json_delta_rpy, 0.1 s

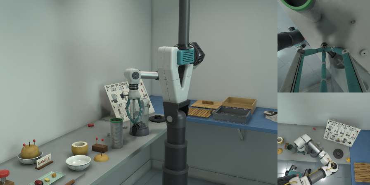R 379 -144 122, -4 3 -100, 60 -80 -5, 1, tips 0 -7 199, 6 4 198, -6 4 199. Base. Camera -772 1390 716, 58 -79 -21, -81 -59 0

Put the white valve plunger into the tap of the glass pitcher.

{"arm": {"position": {"x": -0.1, "y": 0.3, "z": -1.9}, "grip": 0.00}}
